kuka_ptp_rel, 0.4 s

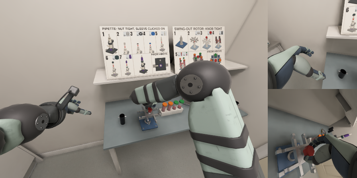R joints 143 -2 24 103 52 -20 48, 524 -205 148, -1 1 -100, 55 -84 -1, 33, tips 11 17 104, 20 62 105, 5 62 105, -9 35 49. L joints 161 38 73 135 78 -7 60, 426 134 341, 43 -48 -77, -74 -67 1, 72, tips 12 3 105, 20 -81 105, 5 -81 105, -8 -34 56. Torso joints 640. Base. Head -12 35. Camera 140 -16 610, 80 -17 -58, -21 -98 0

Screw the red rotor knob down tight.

R: PTP_REL {A1 7.43, A2 14.61, A3 -5.76, A4 13.32, A5 -22.86, A6 21.69, A7 -40.11}
R: GRIP(40.4)
R: SET_thumb({thumb_x 0.7, thumb_y -5.0, thumb_z 0.1})
R: SET_index({index_x 0.1, index_y 4.3, index_z -0.2})
R: SET_middle({middle_x 0.0, middle_y 4.8, middle_z 0.2})
L: PTP_REL {A1 -0.02, A2 0.19, A3 -0.05, A4 0.03, A5 0.00, A6 0.05, A7 -0.13}
